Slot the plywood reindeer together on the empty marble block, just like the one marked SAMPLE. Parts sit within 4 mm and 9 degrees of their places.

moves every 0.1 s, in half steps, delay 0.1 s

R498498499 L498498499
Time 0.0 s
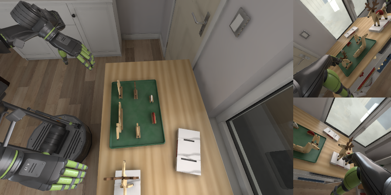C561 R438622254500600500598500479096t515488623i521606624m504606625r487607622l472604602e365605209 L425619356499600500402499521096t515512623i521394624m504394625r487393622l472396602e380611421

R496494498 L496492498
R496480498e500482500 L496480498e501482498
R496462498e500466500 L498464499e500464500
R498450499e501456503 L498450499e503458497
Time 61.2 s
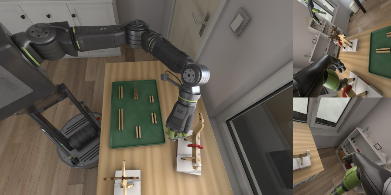C561 R439601193499600500565500424096t515488623i521606624m504606625r487607622l472604602e353583201 L528627287525595479564501576024t515473624i524434626m507434625r490460566l478461559e490588373

L426514609501540503500
L425520611501540503500
L425522611502540501500
L427526607502542501500
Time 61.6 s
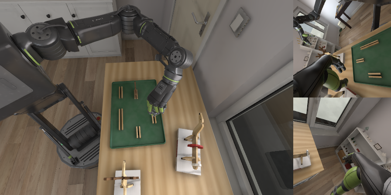C561 R439601193499600500565501424096t515488623i521606624m504606625r487607622l472604602e353583201 L512630310517595473584500554024t515473624i524434626m507434625r490460566l478461559e481585392

L429532608504544502500
L430540604504546502500
L434546597501546503500
L446552581501536503500
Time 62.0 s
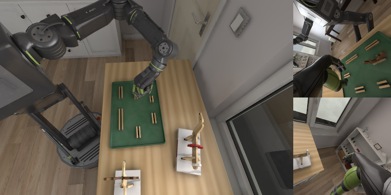C561 R439601193499600500565500424096t515488623i521606624m504606625r487607622l472604602e353583201 L497637333508595470597499525024t515473624i524434626m507434625r490460566l478461559e471578405

L458554562502522501500e478492519
L474548537
L487538514
L494522504502502501500
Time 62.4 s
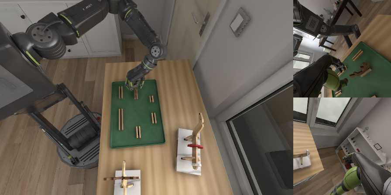C561 R439601193499600500565500424096t515488623i521606624m504606625r487607622l472604602e353584201 L489648346502595469600500508024t515473624i524434626m507434625r490460566l478461559e466576409

L497506501
hold
hold
L497510501t500495500i500506500m500505500
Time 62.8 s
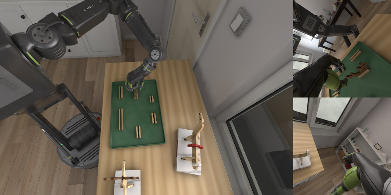C561 R439601193499600500565501424096t515488623i521606624m504606625r487607622l472604602e353583201 L488651346502595470600501507024t515473624i524434626m507434625r490460566l478461559e466576409

L498522499
L498532499i500507499m500505500
L498534499t500496500i500507499m500505500
L497534501t500496500i500506500m500505500
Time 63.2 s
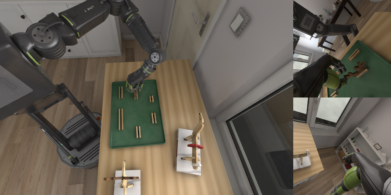C561 R439601193499600500565500424096t515488623i521606624m504606625r487607622l472604602e353583201 L488656346502595470600501507014t515468624i524440626m506438625r490460566l478461559e468577408

L497528501501498498500t500496500m500505500
L496522500t500496500i500505500m500505500
L497516501t500496500i500505500m500505500
L497508501t500501500i499501500m500505500
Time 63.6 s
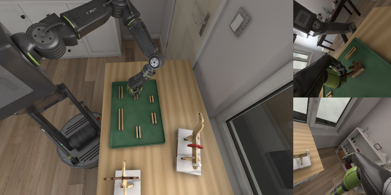C561 R439601193499600500565500424096t515488623i521606624m504606625r487607622l472604602e353583201 L488663346502596470600500508005t515464624i524445626m507444625r490460566l478461559e470578406

Lt500495498i498503498m500501499r500500499
Lt501490497i498504498m499502498r500500498l501500498
Lt502486495i499506497m499503497r500500497
Lt502488496r500500497l501500497
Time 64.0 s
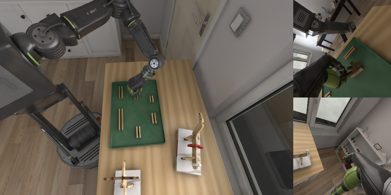C561 R439601193499600500565500424096t515488623i521606624m504606625r487607622l472604602e353583201 L488664346502596470600500508003t515464624i524446626m506446625r490460565l479461559e470579406

L498488499i499507498m500505498r500500497
L498478499t501489497r500500497l500500498
L498462499t501493498i498506498m500503499r500500497l500500498
L502448496500498500500r500500497l500500498
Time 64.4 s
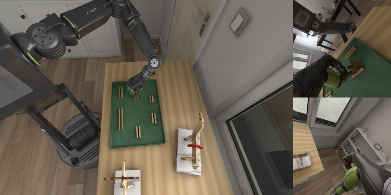C561 R439601193499600500565500424096t515488623i521606624m504606625r487607622l472604602e353583201 L488662346502596470600500508002t515463624i525446626m506446625r490460562l479460556e470578406

L516430485500488500500r500499497l500499498
L532418473499476502500l500499498
L549412461499464502500
L562412451499458502500t501491497r500499499l500499498
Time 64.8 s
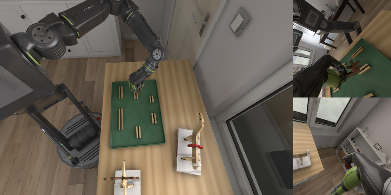C561 R438601193499600500565500424096t515488623i521606624m504606625r487607622l472604602e353583201 L492648343505596471599500517002t515463624i524447626m506446625r490460558l479460553e467576408

L570416444500456500500t501489497i499506498m500504498
L577422438500456500500i498507498r499499499
L580426435500458500500r499499499
L581430434500460500500t501489496i498507497
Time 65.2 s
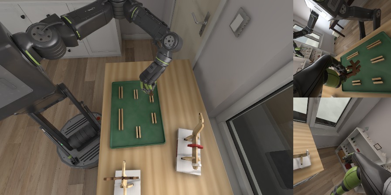C561 R439601193499600500565500424096t515488623i521606624m504606625r487607622l472604602e353583201 L508631332513596474588501547002t515463624i524446626m507446625r490459557l478459551e472579404

L584436433498460499500m499505498r500499499
L586440432498460499500
L586444432498460499500e547510420
L589448431499458497500e546498413
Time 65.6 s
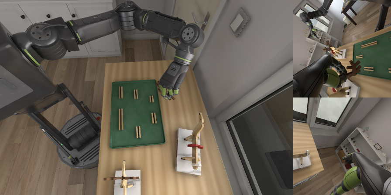C561 R439601193499600500565500424096t515488623i521606624m504606625r487607622l472604602e353583201 L527617318519596478571502571001t514463624i524447626m506446625r490458556l478459551e483585390

L590452429501456498500e541490405
L590460429501454498500e534488401
L585470433500452496500e525482408
L578482441500454496500e515482419
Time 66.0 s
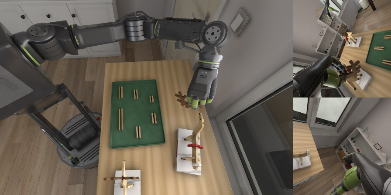C561 R439601193499600500565500424096t515488623i521606624m504606625r487607622l472604602e353583201 L544608304523596484548504587001t514463624i524447626m506446625r490458556l478459551e491583370

L564498450500464496500
L551514462500476496500
L530526478502488496500
L512530492
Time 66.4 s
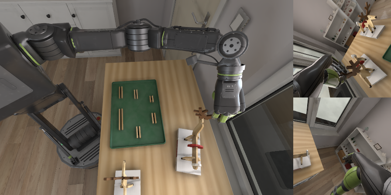C561 R439601193499600500565500424096t515488623i521606624m504606625r487607622l472604602e353583201 L560606292526596490521504598001t514463624i524447626m506446625r490458556l478459551e494580354

L500518500t502491497i499506498r500499500
L497504503t502493498i499505498m500504498
hold
hold
